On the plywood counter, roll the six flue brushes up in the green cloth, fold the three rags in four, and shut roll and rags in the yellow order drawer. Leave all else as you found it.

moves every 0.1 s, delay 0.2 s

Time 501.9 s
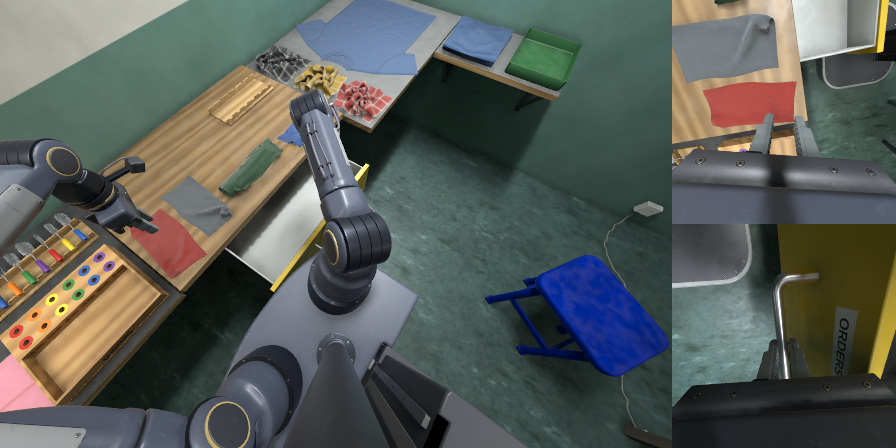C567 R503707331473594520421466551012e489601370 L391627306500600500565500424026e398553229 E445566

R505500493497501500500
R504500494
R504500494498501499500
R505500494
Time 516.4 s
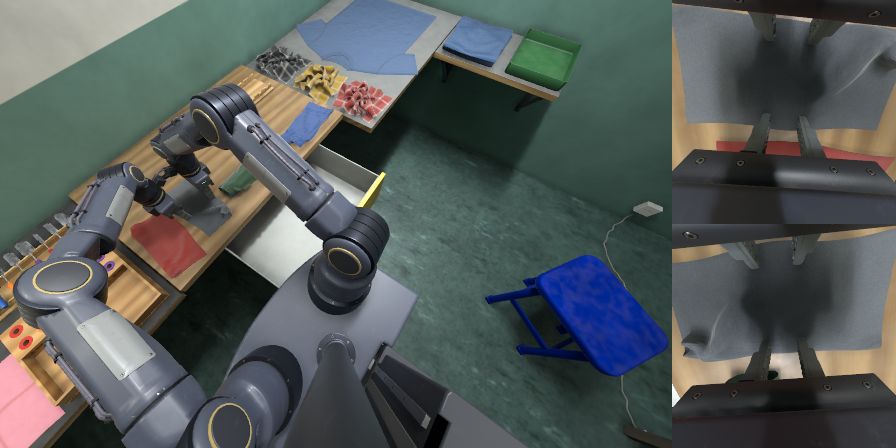C567 R389676357494600493420500560034e453575337 L374676337505600507580500440031e395595262 E445566

R501500499500500500497
L500500499500500500497
R501500499500500500497
L501500499500500500497
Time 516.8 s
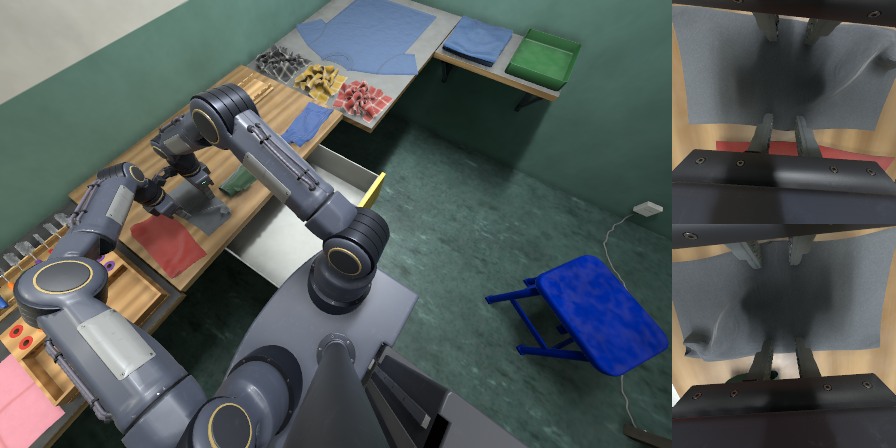C567 R389676357494600493420500560028e453575337 L373676337505600507580500440025e395595262 E445566

R501500499500500500497
L501500499500500500497
R500500499500500500497
L501500499500500500497
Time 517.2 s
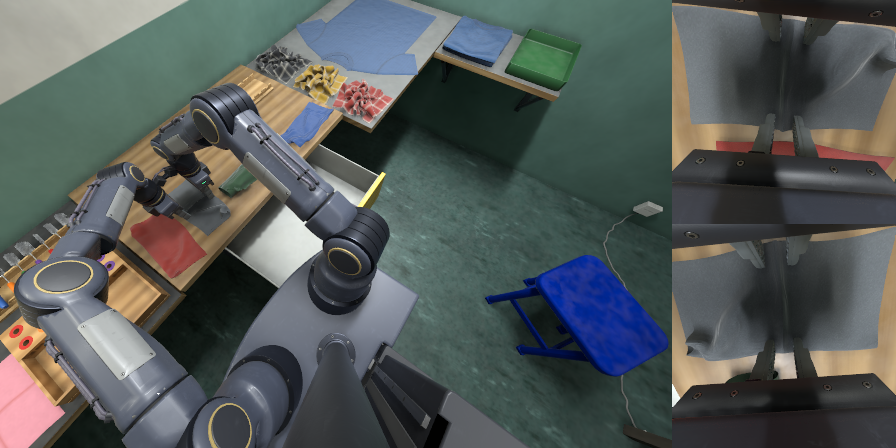C567 R389676357494600493420500560023e453575337 L373676337505600507580500440020e395595262 E445566

R501500499500500500497
R501500499 L500500499500500500497
R501500499501500500497
L501500499501500500497
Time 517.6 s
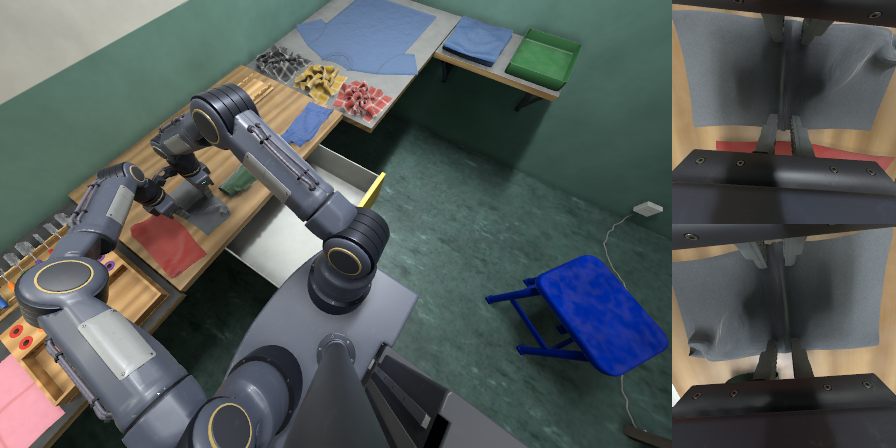C567 R389676357494600493420500560018e453575337 L373676337505600507580500440014e395595262 E445566

R500500499500500500497
L501500499500500500497
R501500500500500500497
L501500499500500500497
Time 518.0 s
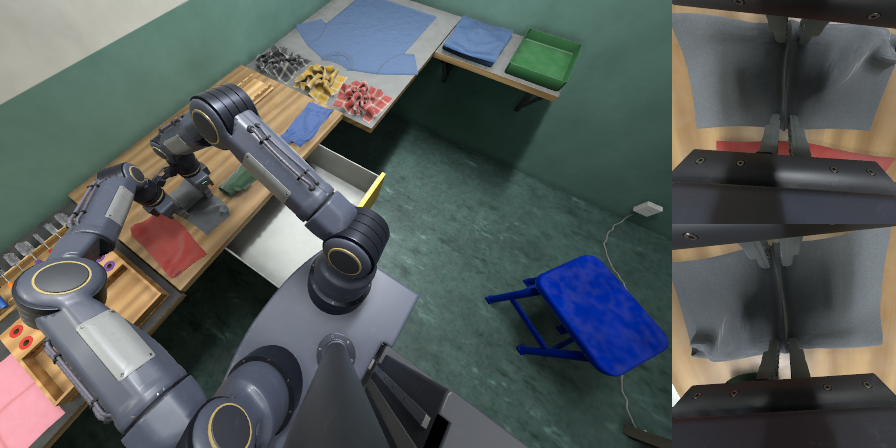C567 R389676357495600493420500560012e453575337 L374676337505600507580500440006e395595262 E445566

R501500499500500500497
hold
hold
hold
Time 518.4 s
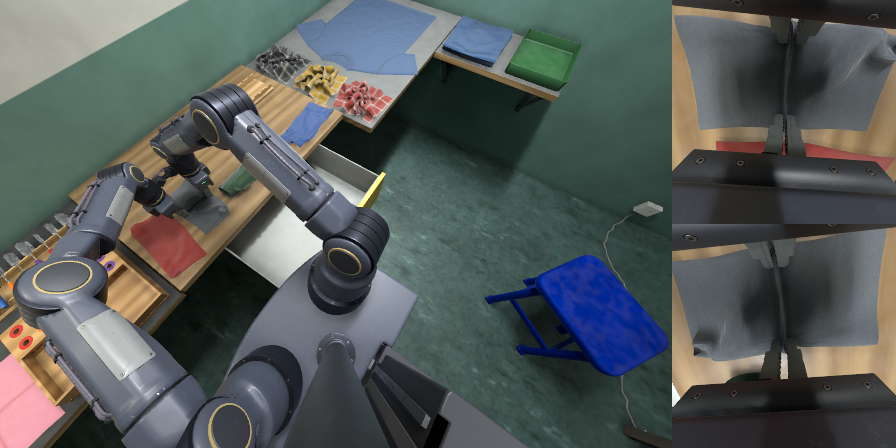C567 R389676357495600493420500560008e453575337 L374676337505600507580500440003e395595262 E445566

L500500499500500500507
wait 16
R501500500500500500497 L500500499500500500492
hold
hold
hold
hold
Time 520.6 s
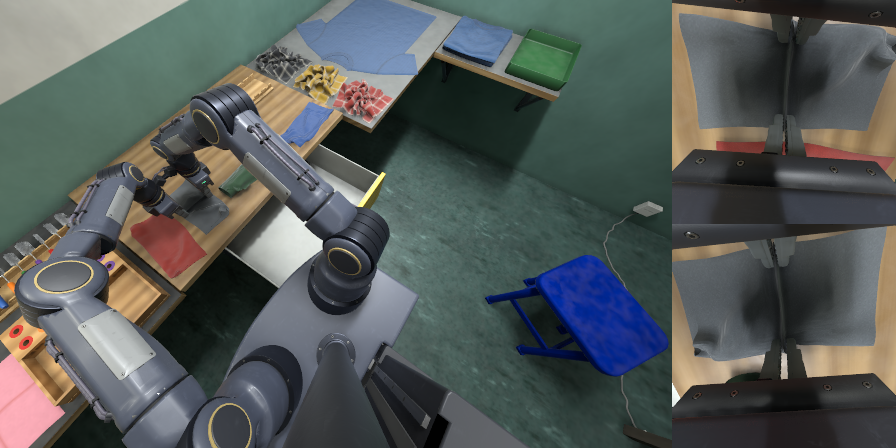C567 R389676357494600493420500560006e453575337 L373676337506600507580500440003e395595262 E445566

R501500499501500500497
hold
hold
hold
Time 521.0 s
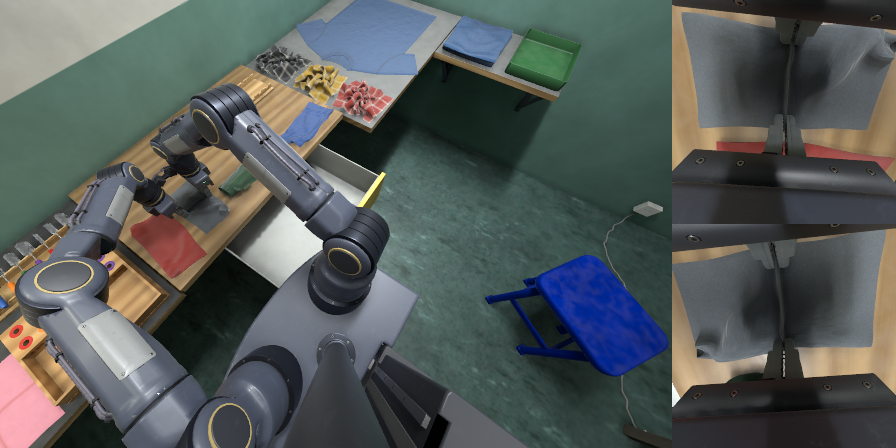C567 R389676357494600493420500560002e453574337 L373676337506600507580500440003e395595262 E445566

R501500500500500500497
L501499498
R501499500 L501498498
R501496500 L500495498
R502492499 L500492499
R502488499 L501488498e499498498
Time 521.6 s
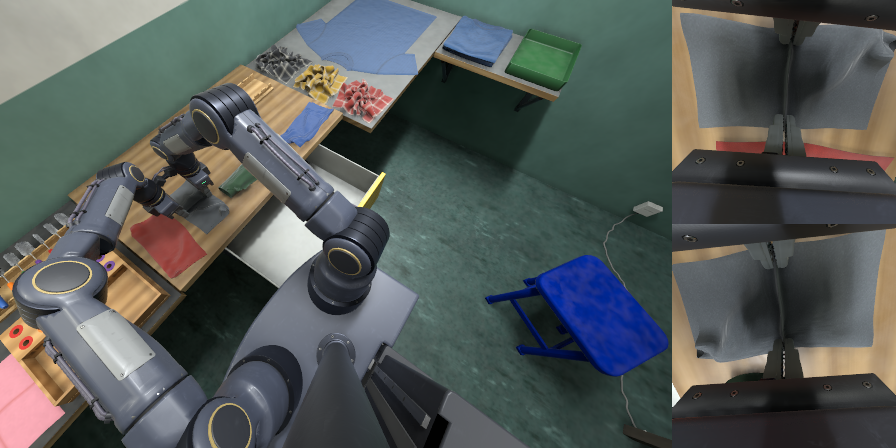C567 R389676357494600493420500560002e454574337 L374676337506600507580500440003e395594261 E445566

R502485499 L501485498
R503482498 L502481497
R504478497 L503478496
R505475497 L504475496
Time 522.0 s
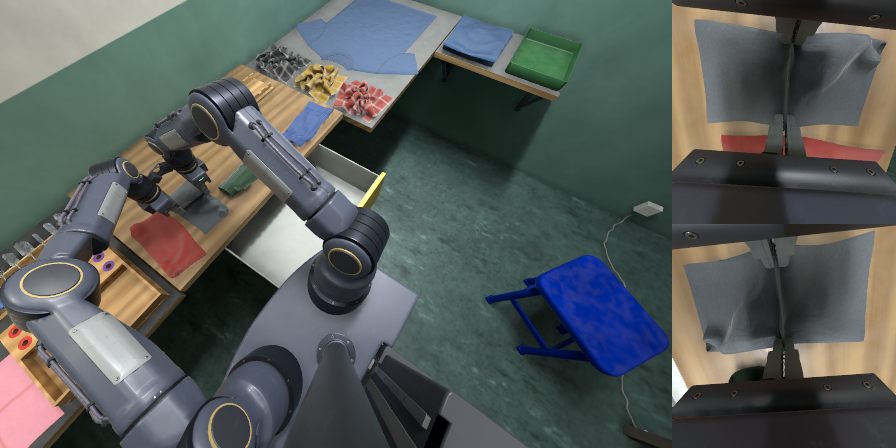C567 R389670356494600493420500560002e456570336 L374670337506600507580500440003e395591260 E445566

R506472496 L506473495
R506471495 L507471494
R507471495 L506471494
R507472495 L506471494
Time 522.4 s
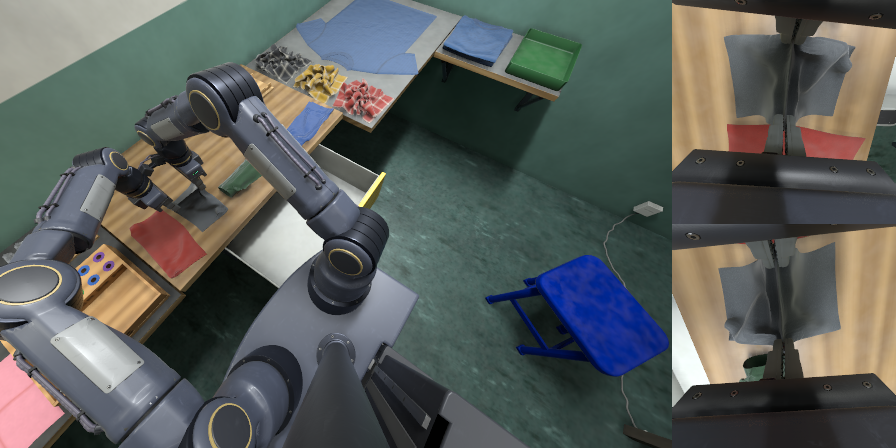C567 R391659355494600493420499560002e460563335 L376659335505600507580500440003e395583257 E445566

R506473495 L506473494
R506475496 L505475495
R505479496 L505479495
R504482497 L504482496
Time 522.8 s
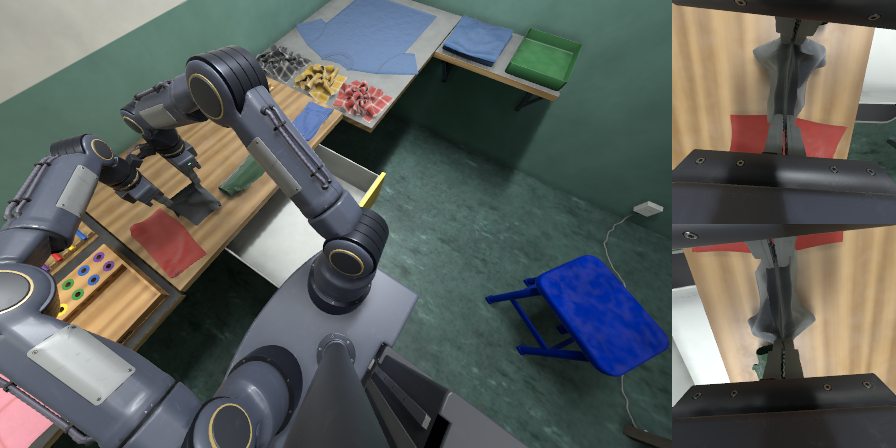C567 R393648353494600493420499560002e464556333 L378648334505600507580500440003e396576254 E445566

R503485497 L503485496
R503490498 L502490497
L501495498
R501498499
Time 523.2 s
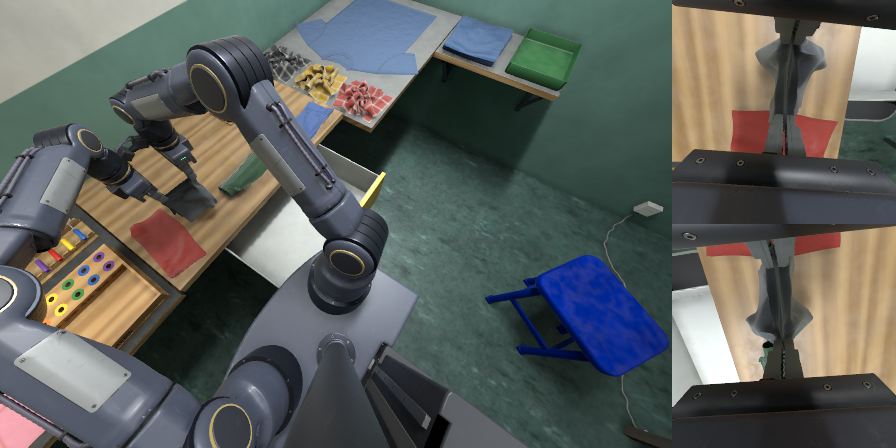C567 R395642352494600493420500560002e466553332 L379642333506600507580500440003e397573253 E445566

hold
hold
hold
hold
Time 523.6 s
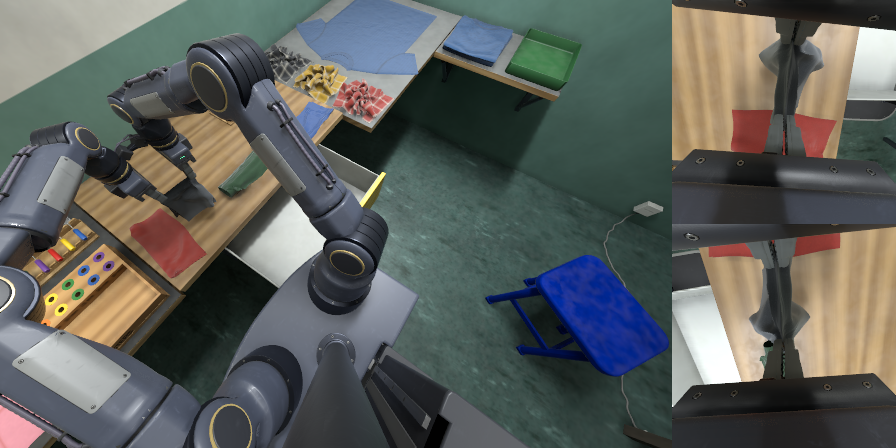C567 R395642352494600493420500560002e467553332 L380641333506600507580500440003e397573253 E445566

hold
hold
hold
hold
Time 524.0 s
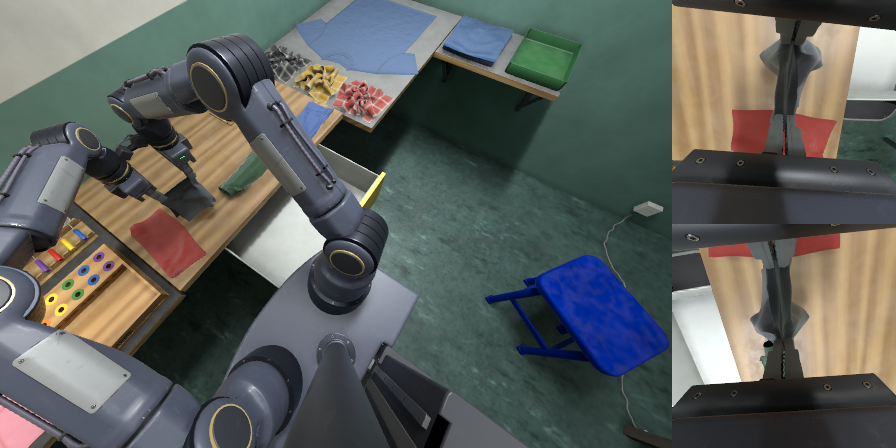C567 R395642352494600493420500560002e466553332 L380641333506600507580500440003e397573253 E445566

hold
hold
hold
hold
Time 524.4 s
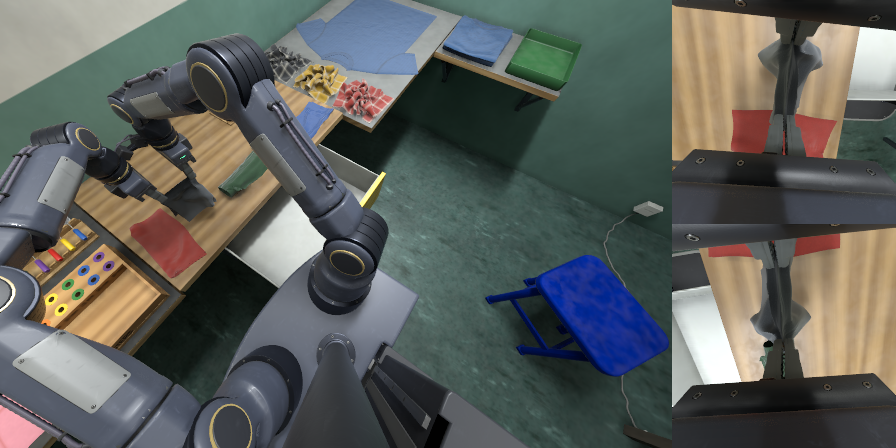C567 R395642352494600493420500560002e466553332 L380641333506600507580500440003e397573253 E445566

hold
hold
hold
hold
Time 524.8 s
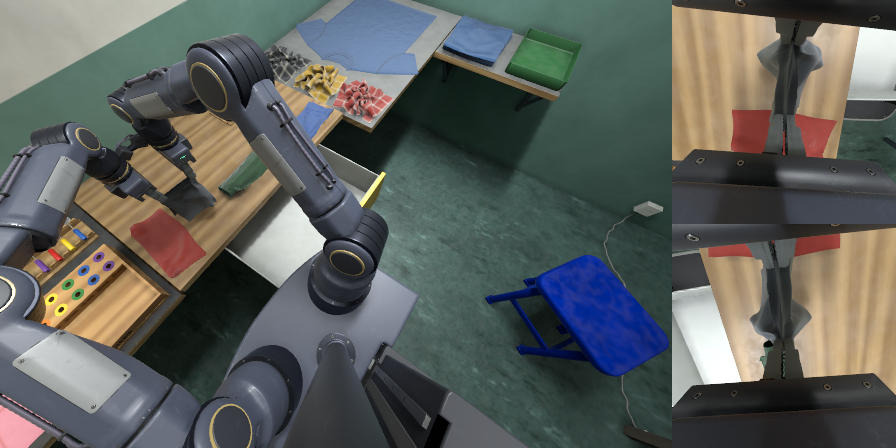C567 R395642352494600493420500560002e466553332 L380641333506600507580500440003e397573253 E445566

hold
hold
hold
hold
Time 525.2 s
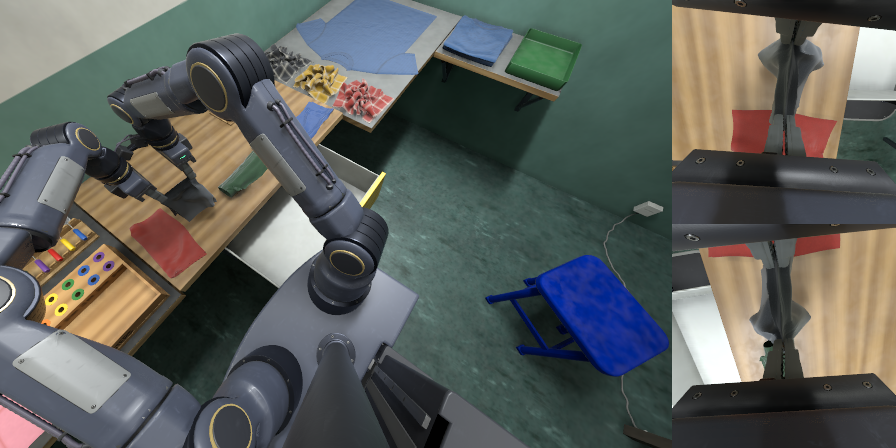C567 R395642352494600493420500560002e466553332 L379641333506600507580500440003e397573253 E445566

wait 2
R506498497 L505498496
R511497494 L511497493e497495493
R516496491 L516496490
R519495490500499500500 L519495488
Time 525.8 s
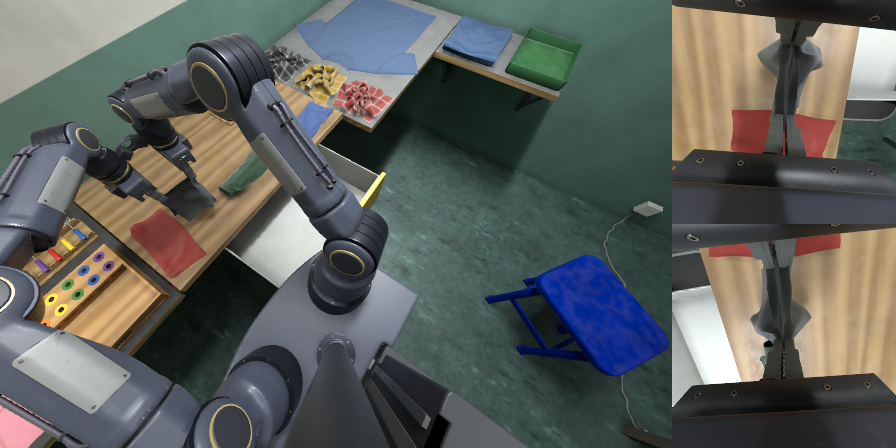C567 R396642352494600493420500560002e468551331 L381641332506600507580500440003e397571251 E445566

R523495488 L523495487
R527495487 L527494486500499500500
R532495488500499500500 L532494487
R537495491500499499500 L537495489499499500500
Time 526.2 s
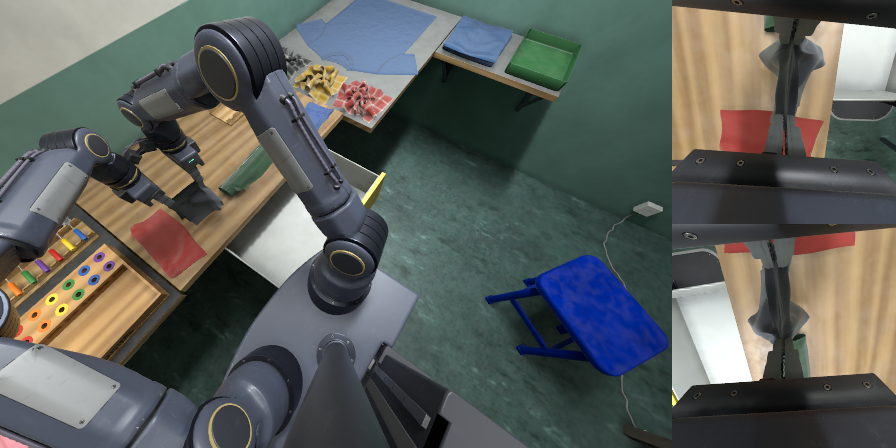C567 R404640347494600493420499560002e476545330 L389640328505600507580500440003e397565246 E445566

R540497497499499498500 L541497495498499499500
R541499503499498497500 L542499501498499498500
R541500507498498497500 L542500505498499497500
R541500508498499497500 L541501506498498497500e509502514
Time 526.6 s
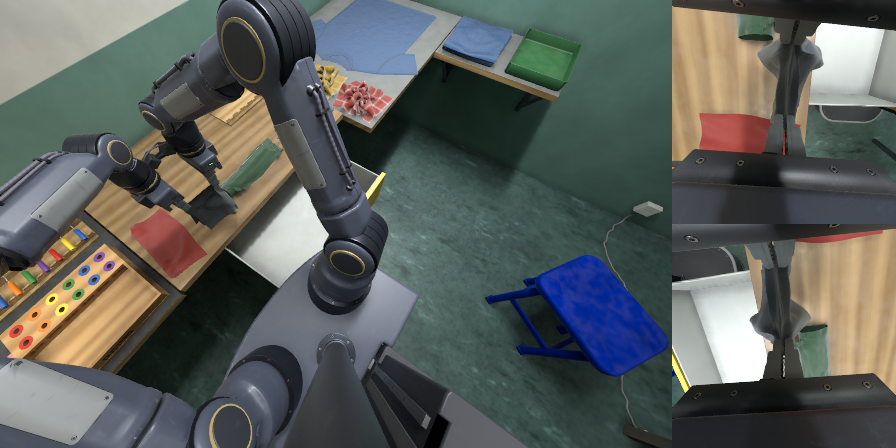C567 R419639345495600492419501558002e487539330 L404639325506600506581499441003e401560246 E445566

R540501508498499497500 L540501506498498498500
R540501508499499497500 L541501506498499498500
R540502507499499497500 L541502506498499497500
R540504506498498497500 L541504504498499497500
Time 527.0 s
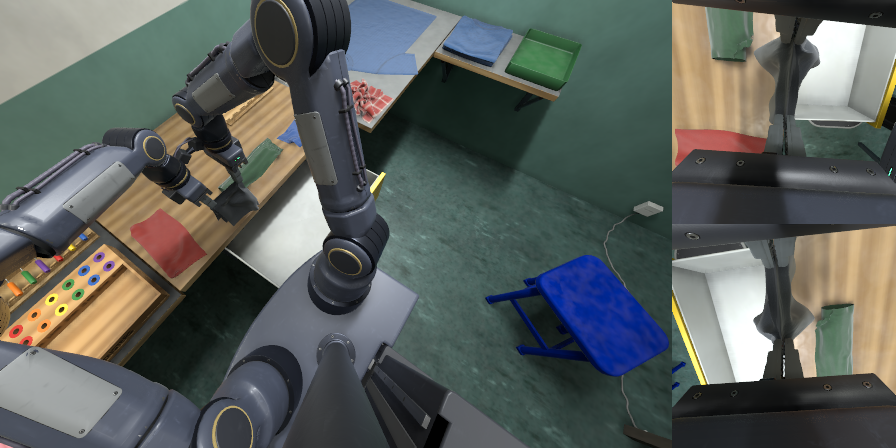C567 R435640348499599489418505557002e497536330 L421639328509599504582495444003e405560251 E445566

R539509502497498495500 L540509500497499496500
R538514496496499493500 L539515495496499494500
R535520490495500491500 L536520489494499491500
R532523486494500490500e489505506 L532524485493500490500
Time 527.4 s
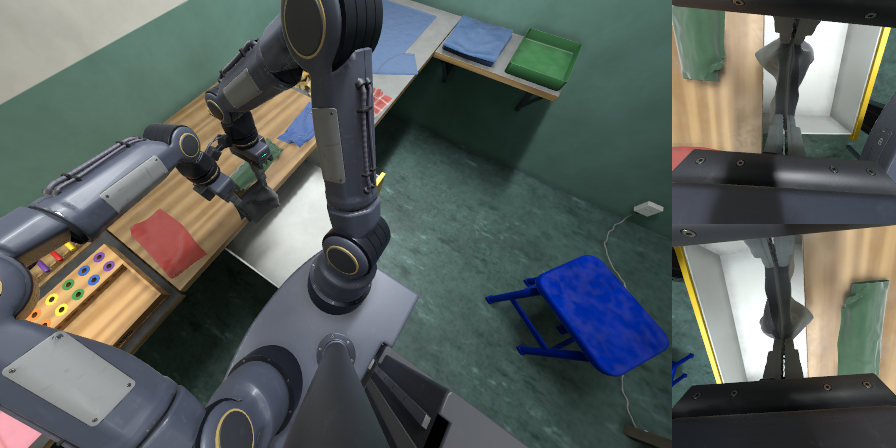C567 R451642350504599486417512555002e503535330 L438642330514599501583489445003e409561257 E445566

R528526484494500489500 L528526483493500489500
R526527483494500490500 L526528482493500489500
R525530483494500490500 L525530482493500490500e491526510
R522530485494499491500 L523531484494500491500
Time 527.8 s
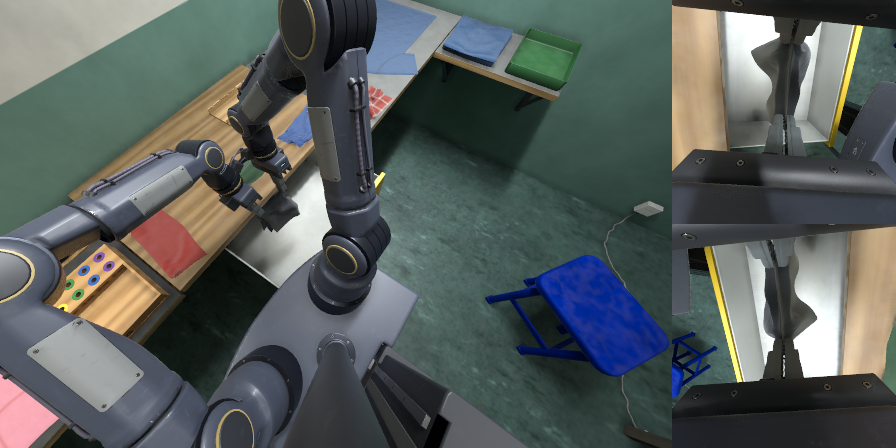C567 R464653345518596477420528553002e498538334 L450652324528596492580472447003e407568261 E445566

R519532487495499492500 L520533485495500492500
R518533488496500494500 L518535486495500493500
R517535488497500494500 L517537487496500494500
R515534489497500494500 L515535489496501494500
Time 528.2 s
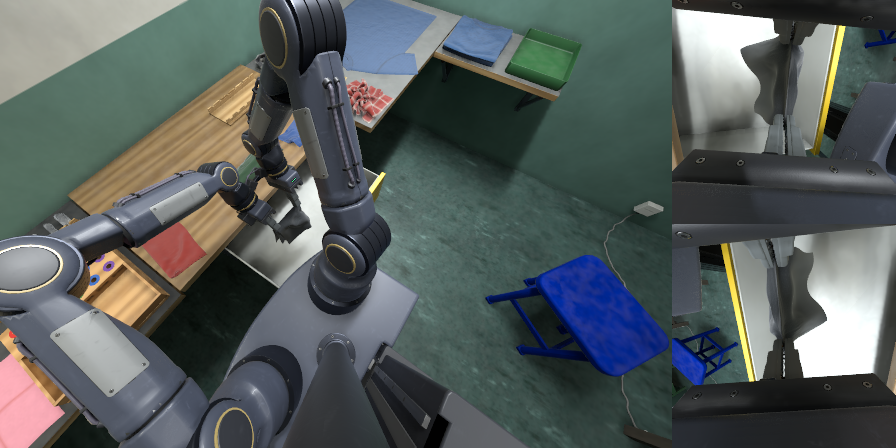C567 R473666339530590469424542549002e489546341 L460666318540591485576458450003e405579265 E445566

R513533490497500495500 L514534489496501494500
R513532491497500495500 L513533490496500494500
R512528492497500495500 L512529491497500495500
R511525492497500496500 L511526491497500496500
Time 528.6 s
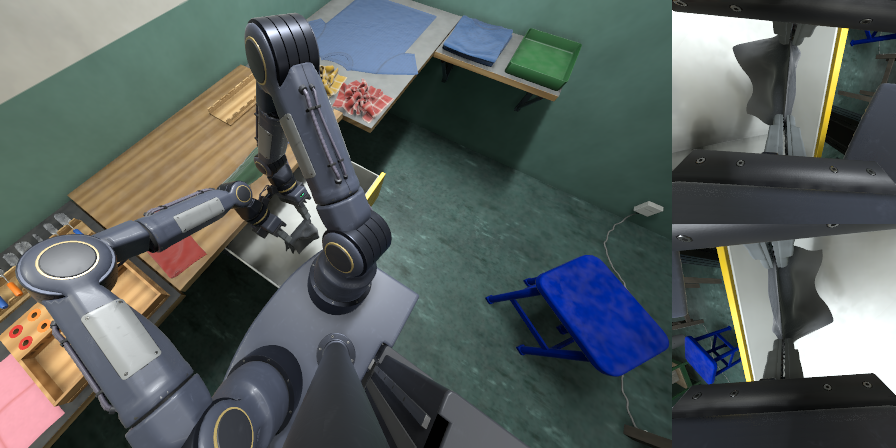C567 R480681335537586465428551547002e480557348 L466680314547586479572449452003e404590269 E445566

R508519494498500497500 L509520493498500497500
R507516495499500497500 L507517494498500497500
R505512496499500498500 L505513495
R504508497499500499500 L503509496499500499500
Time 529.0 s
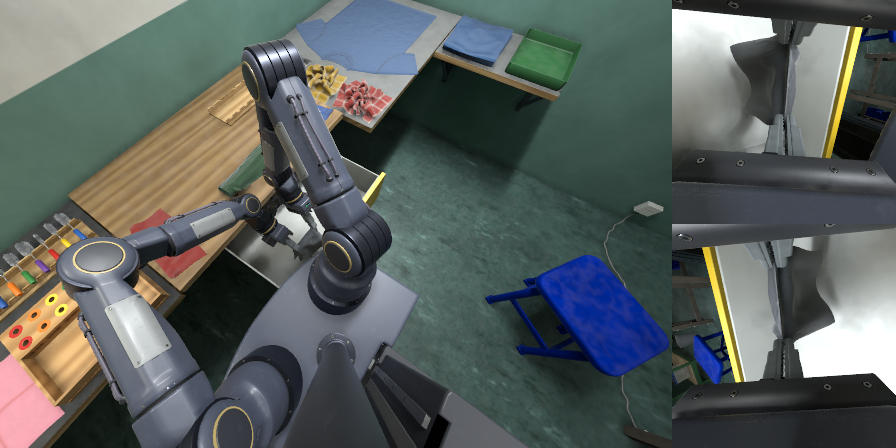C567 R484691332542582461431557545002e475567352 L470690312552582476569443455003e404599271 E445566

R502503498500500499500 L502504497
hold
R500499499
hold
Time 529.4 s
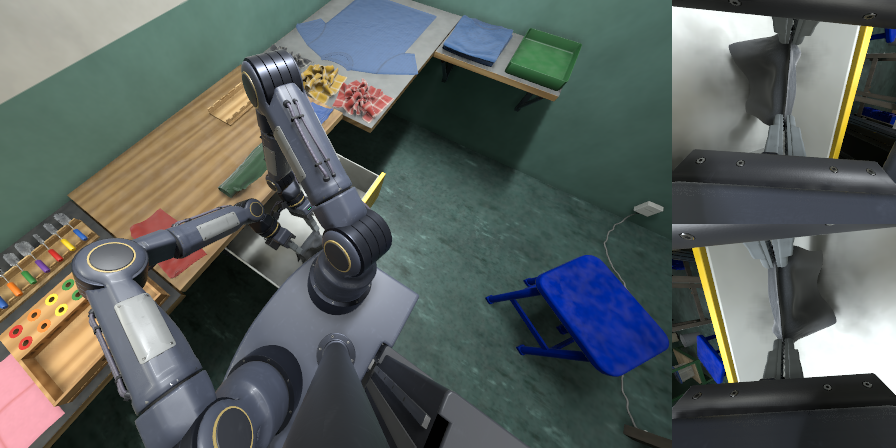C567 R485694331543581460432558545002e473570353 L471694311553581475568442455003e405601272 E445566

hold
hold
hold
hold
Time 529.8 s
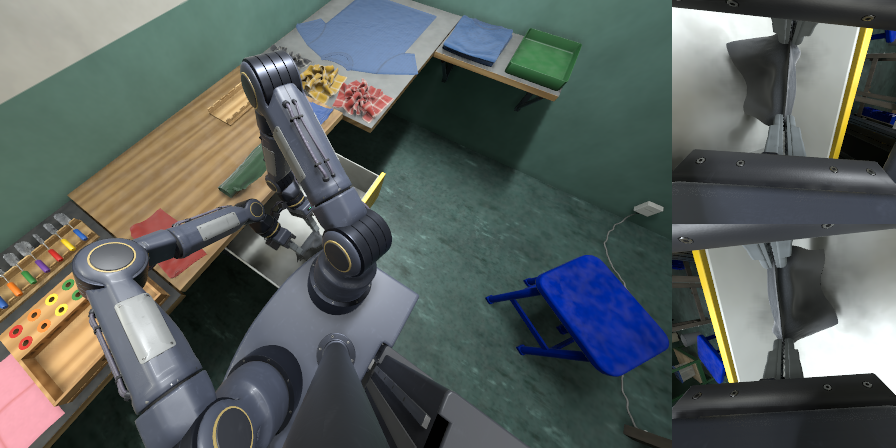C567 R485694331544581461432558545002e473570353 L471694311553581475568442455003e405601272 E445566

hold
hold
hold
hold
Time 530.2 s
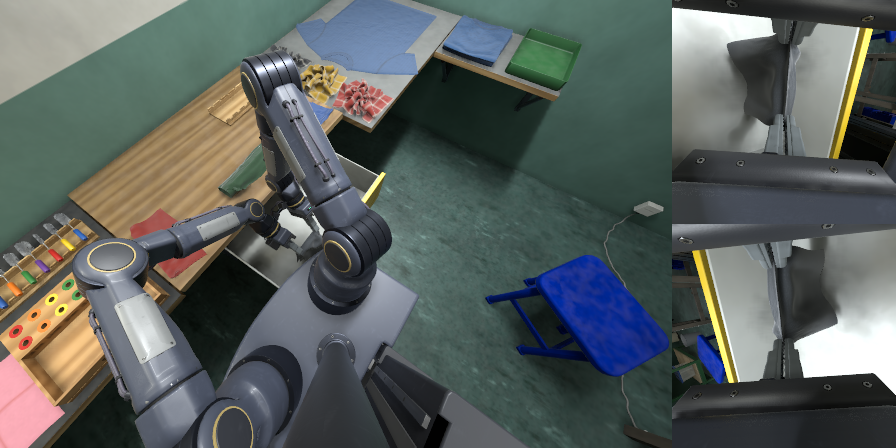C567 R485694331544581461432558545002e473570353 L471694311553581475568442455003e405601272 E445566

hold
hold
hold
hold
hold
